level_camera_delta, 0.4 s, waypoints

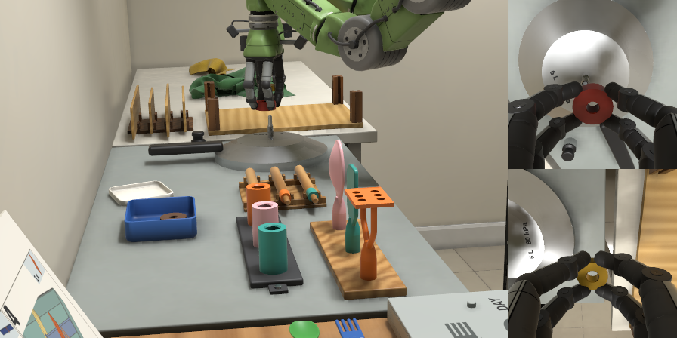R 23 306 1876, 0 100 0, -8 0 100, 3, tips 19 -9 146, 18 10 145, -18 10 146, -18 -10 145. L 12 315 1717, -1 100 -1, -33 -1 -94, 22, tips 19 20 146, 18 -18 146, -18 -18 146, -18 19 146. Base. Camera 1236, -1 26 97, 100 4 0

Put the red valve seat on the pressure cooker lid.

R500500500500500500497t498508496i504489495m504489495r504510496 L508500508501500499485t500491497i500513495m500513496r500487495 B500500500
